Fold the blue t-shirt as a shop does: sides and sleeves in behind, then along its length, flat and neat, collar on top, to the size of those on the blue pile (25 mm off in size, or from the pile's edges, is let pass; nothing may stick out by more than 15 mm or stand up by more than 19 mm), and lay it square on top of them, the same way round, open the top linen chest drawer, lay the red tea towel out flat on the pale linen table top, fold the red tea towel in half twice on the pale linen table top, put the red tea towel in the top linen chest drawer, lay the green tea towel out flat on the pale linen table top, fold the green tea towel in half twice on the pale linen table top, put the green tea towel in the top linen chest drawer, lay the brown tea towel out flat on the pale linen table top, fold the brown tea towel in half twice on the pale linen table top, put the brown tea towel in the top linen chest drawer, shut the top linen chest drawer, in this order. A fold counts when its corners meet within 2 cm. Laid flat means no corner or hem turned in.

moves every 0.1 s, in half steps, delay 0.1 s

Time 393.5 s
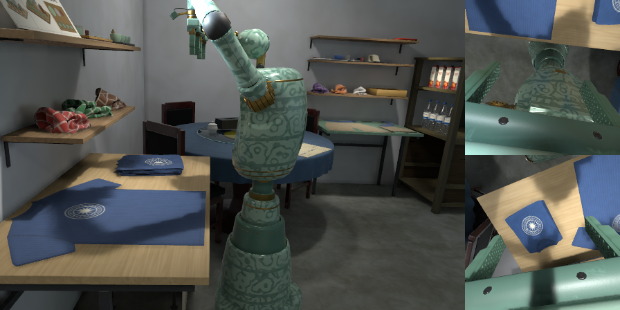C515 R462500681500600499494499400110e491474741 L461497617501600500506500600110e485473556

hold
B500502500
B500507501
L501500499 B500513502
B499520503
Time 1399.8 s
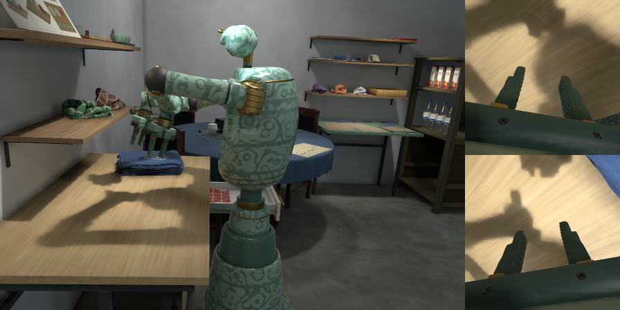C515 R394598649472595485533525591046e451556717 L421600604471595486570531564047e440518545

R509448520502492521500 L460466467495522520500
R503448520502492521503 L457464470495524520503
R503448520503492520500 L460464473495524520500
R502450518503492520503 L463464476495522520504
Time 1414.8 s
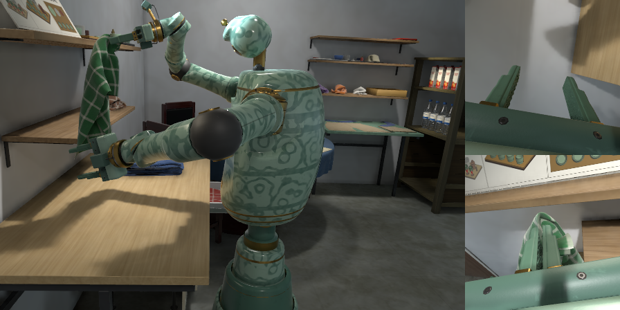C515 R401491540408528472471500596004e447511619 L400571470409531529529595491060e493531400

hold
hold
hold
hold
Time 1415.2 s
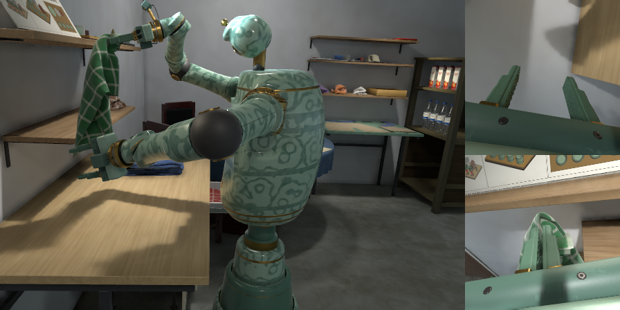C515 R401491540408528472471500596004e447511619 L400571470409531529529595491060e493531400

hold
hold
hold
hold
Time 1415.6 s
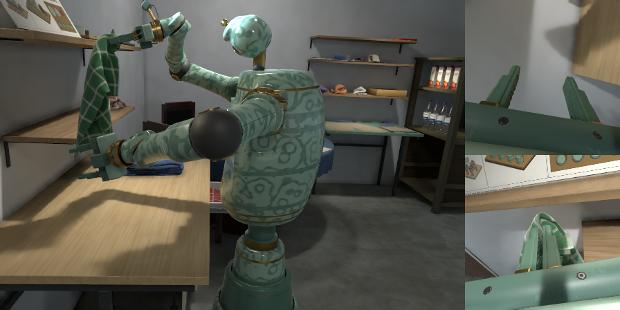C515 R401491540408528472471500596004e447511619 L400571470409531529529595491060e493531400

hold
hold
hold
hold
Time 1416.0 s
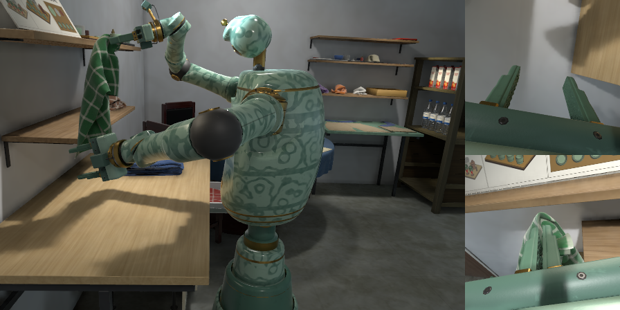C515 R401491540408528472471500596004e447511619 L400571470409531529529595491060e493531400

hold
hold
hold
hold
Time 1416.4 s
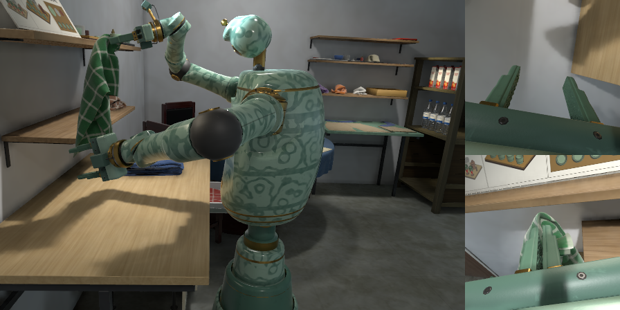C515 R401491540408528472471500596004e447511619 L400571470409531529529595491060e493531400

hold
hold
hold
hold
hold
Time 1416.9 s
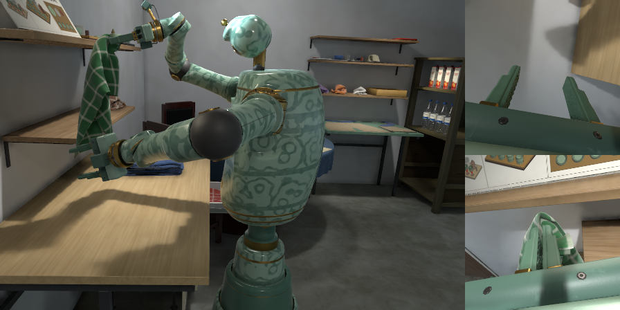C515 R401491540408528472471500596004e447511619 L400571470409531529529595491060e493531400

hold
hold
L505500513501508501500
L509500525503516506500
L511502529504520507500
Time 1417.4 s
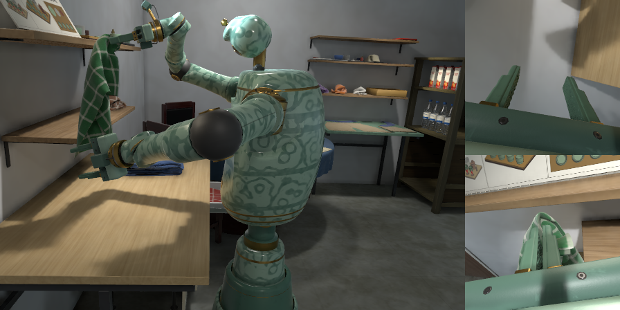C515 R401491540408528472471500596004e447511619 L401571472411529535527596490060e493532400

L513502529504520507500
L513500529504520507500
L512500531504522507500
L511500529504522507500
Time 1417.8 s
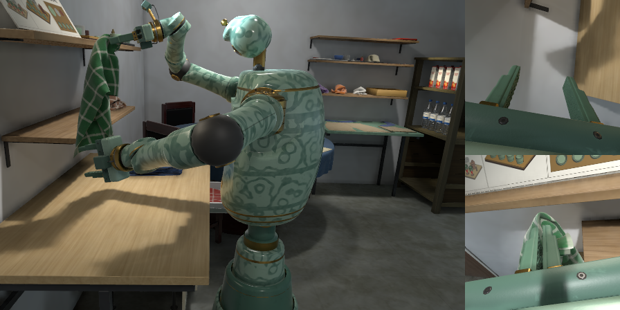C515 R401491540408528472471500596004e447511619 L403571479416523548521597490060e494535400

L511500529504520507500
L513500529504520507500
L515500531504522507500
L513502529504520507500
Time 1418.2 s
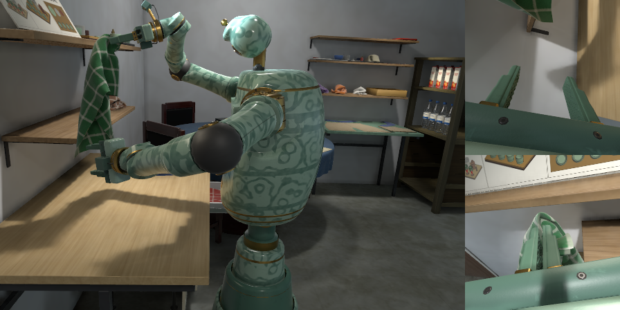C515 R401491540408528472471500596004e447511619 L406572485423517561514598490060e494539400

L512502528504518507500
L508500518502512504500
hold
hold
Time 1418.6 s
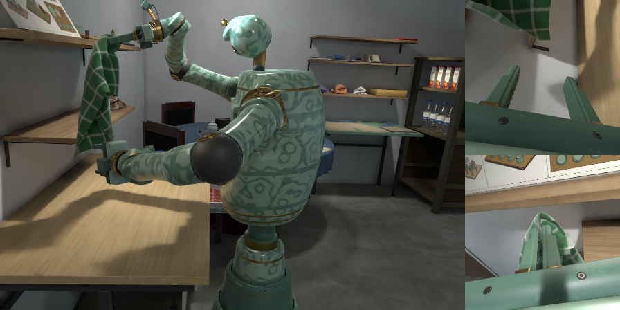C515 R401491540408528472471500596004e447511619 L407572489428514568511599490060e494543401

hold
R503498500500490500500 L511502491497504509500e515508495
R506498500500478500500 L518508481493508516500
R506498500499474501500 L521510478489510517500
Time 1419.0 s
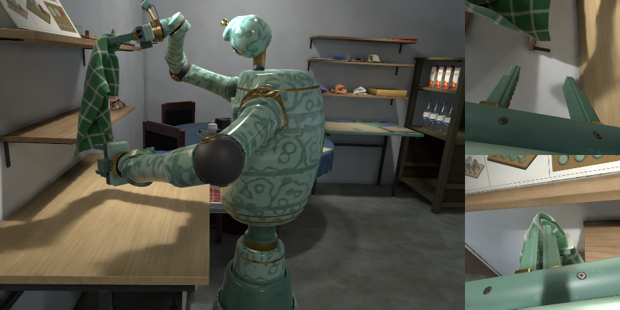C515 R401491540410528465464500593004e447513621 L409573487429512570505599488060e497544400

R506498500500474503500 L521510478488510519497
R506498500501474501500 L519510480489510520500
R506500500500474500500 L521510481491510519500
R507500501500474500500 L521508484491510519500
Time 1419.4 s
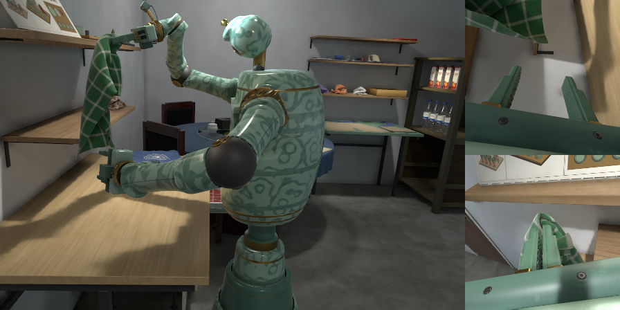C515 R402491540418528449447500585004e448519626 L413575482433508574490598480057e501543399

R507500501499474501500 L519508485489510517500
R507498501499476501500 L519508488489512517500
R507498501500474500500 L519508488489512517500
R507498501500474500500 L517508488491510519500
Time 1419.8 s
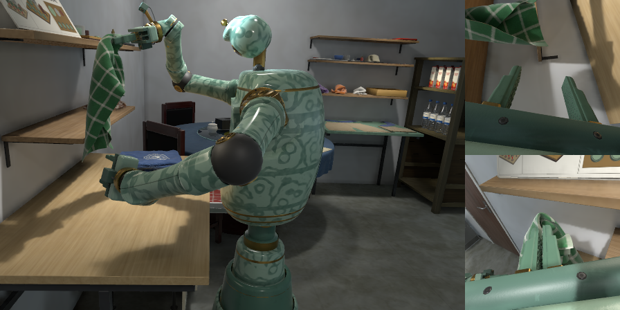C515 R403491540429527435432500573004e449525629 L417577479438506578476593474057e503541398

R507498501500474500500 L517506491491510519497
R507500501500476500500 L515506495489510517500
R507498501500474500500 L515504495489510520500
R507500501500474500500 L516504498489508523500
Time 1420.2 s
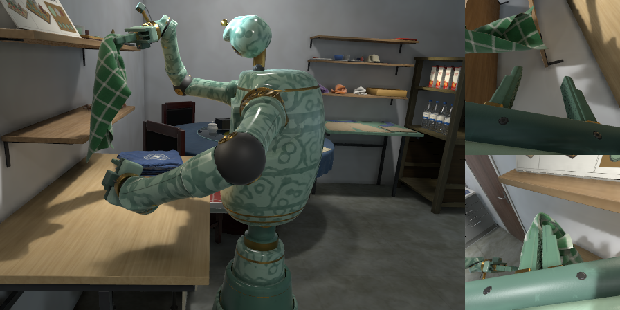C515 R405491541443528423420500560004e449528630 L420578478443504582461587469054e504541397

R509498503499474501500 L514504500489508526500
R509500503499476501500 L513502501488506530500
R509498503500476500500 L514502502487506531500
R507498501500476500500 L514502502487506534500
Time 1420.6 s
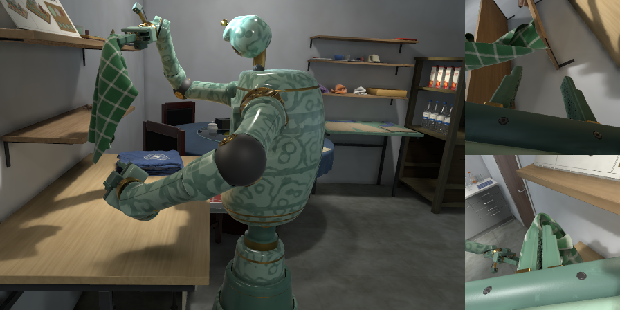C515 R406491541458527414410500544004e449532630 L423579478447500585443574464054e504542398

R509500503500476500500 L511502503487506534500
R509500503500476500500 L511502503488506533500
R509500503500474500500 L513500504488506533497
R509500503500474500500 L513502504487506534500
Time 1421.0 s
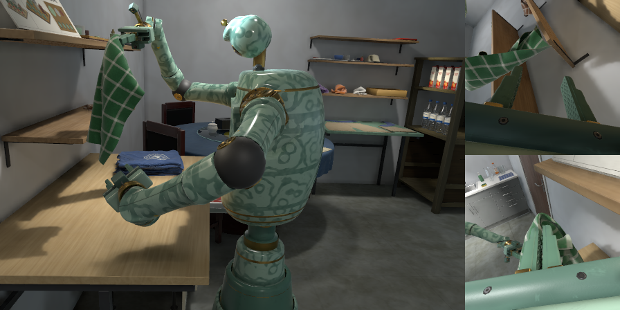C515 R408491542474527407404500527004e448533628 L426580478452495587425554461051e504543398

R507498504500476500500e489508476 L513502504487506534500
R509498505500476500500e486510468 L510502504487506534500
R509500505500476500500e485510464 L511502505488506533500
R510500504500476500500e486506465 L511500505488506533500
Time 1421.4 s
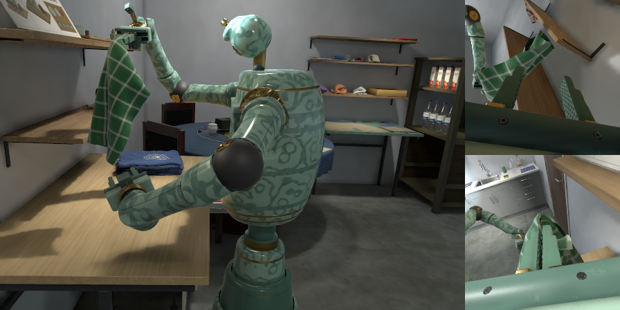C515 R409491543491527404400500509004e446535622 L428580479457492590413529461051e503545398

R509500503500476500500e486502462 L510500507488506533500
R509498505501474501500e488498461 L510498510487506534500
R509500505501476501500e489496465 L509500508487504531500
R506500503500486500500 L506500506492502520500
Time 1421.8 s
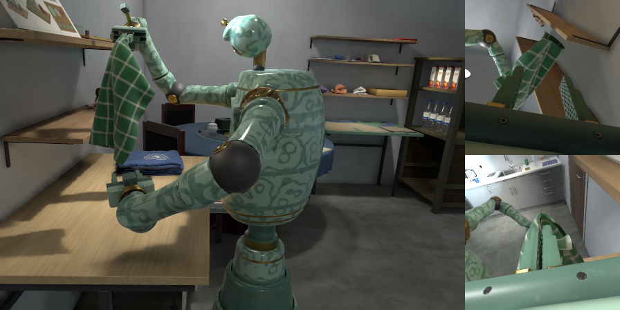C515 R411491544509527404400500491004e443535614 L430580481463491592407503463051e502545399

hold
hold
hold
hold
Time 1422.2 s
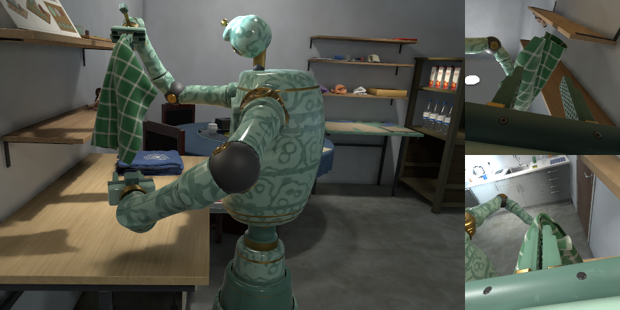C515 R411491544510527404401500489004e443535614 L430580481463491593407500463051e502546399

hold
hold
hold
hold
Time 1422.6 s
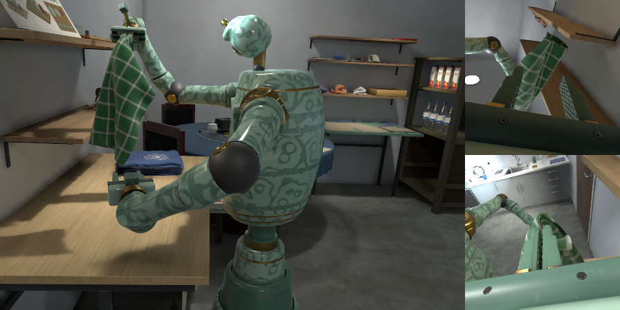C515 R411491544510527404401500489004e443535614 L430580481463491593407500463051e502546399

hold
hold
hold
hold
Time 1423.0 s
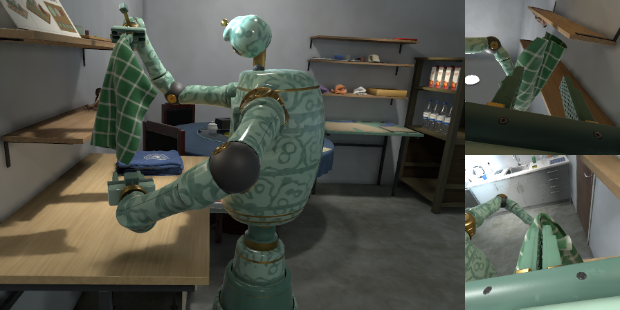C515 R411491544510527404401500489004e443535614 L430580481463491593407500463051e502546399

hold
hold
hold
hold
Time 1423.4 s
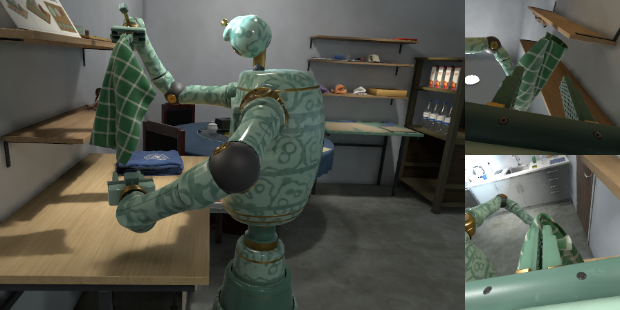C515 R411491544510527404401500489004e443535614 L430580481463491593407500463051e502546399

hold
hold
hold
hold
hold
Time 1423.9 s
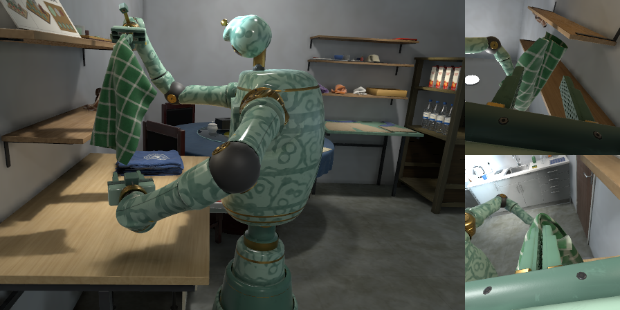C515 R411491544510527404401500489004e443535614 L430580481463491593407500463051e502546399

hold
R496508499 L496512507501494501500
R490518499500504500500e498518490 L492524514503488503500
R487522499500506500500e498526484 L491530519503484503500
R489522497500506500500e498524484 L491530519503482503500
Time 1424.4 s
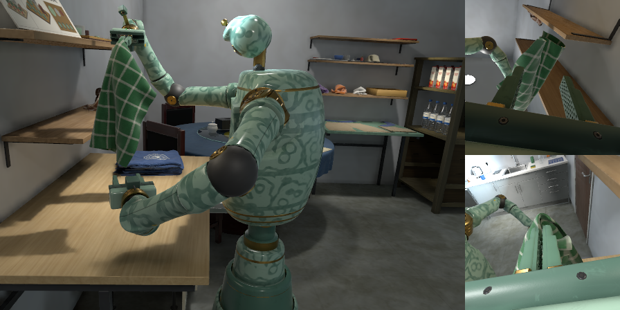C515 R409494543508527404400500492004e443539612 L429585483457489590410499457051e500549400

R490522496500504500500e500522486 L492530520503482503500
R489522497500504500500e500522486 L491530519504482501500
R489522497500506500500e500524486 L489528520504482501500
R487524496500506500500e501524484 L489528517503484503500
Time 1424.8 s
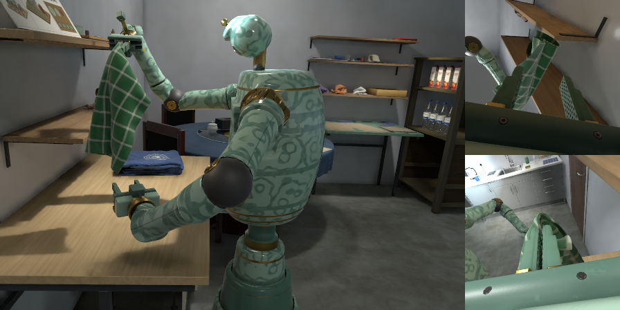C515 R407499543505527404400500495004e443544609 L426591488446486583416499445051e499556402

R489522497500504500500e501522484 L491530519503484503500
R489522497500504500500e501522484 L492530517503482503500
R489524497500506500500e501522484 L491530519503482503500
R487522499500506500500e502522483 L491528519503482503500
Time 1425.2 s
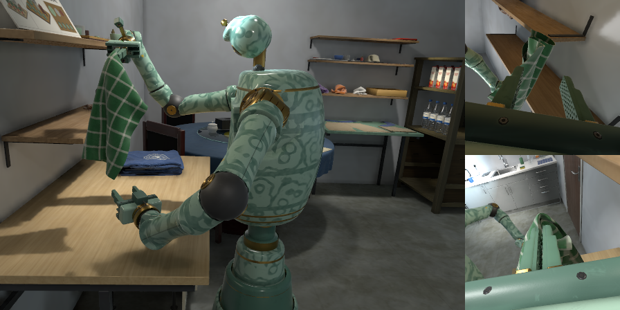C515 R404504542501527404400500499004e443549606 L424597491437483575424499436051e498564406

R489522497500506500500e502520480 L492530517504482501500
R489522497500506500500e502520480 L492530517504484501500
R489520497e504520482 L491528516503484503500
R487522496500504500500e504520482 L492530517503482503500
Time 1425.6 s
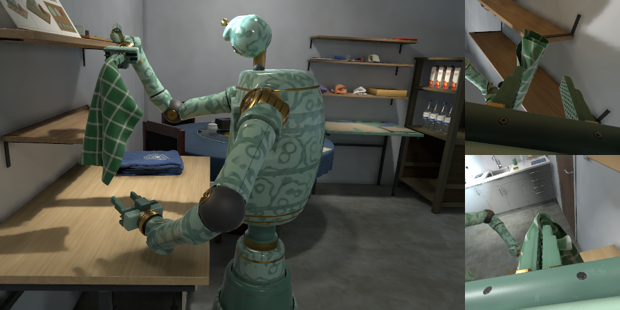C515 R401509541498527404400500503004e444553602 L422604495428480567432499427051e497573412

R487524496501506501500 L492530517503482503500
R489520497500506500500 L493528516504484501500
R494512500 L496516510503490500500
L499506504500496500500
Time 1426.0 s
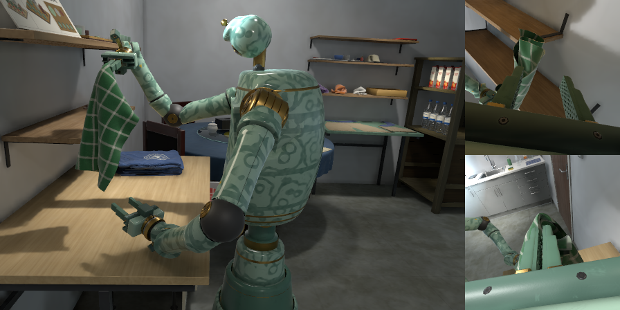C515 R399513541494527404400500506004e445556600 L421609498422477558440500420051e498581417

hold
hold
hold
hold
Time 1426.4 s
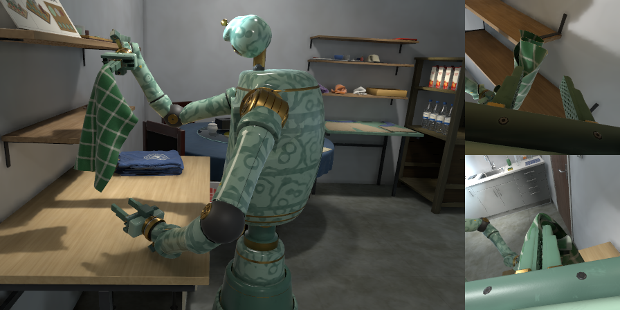C515 R399514541494528404400500506004e445556600 L420609498422478558441500420051e498581418

hold
hold
hold
hold
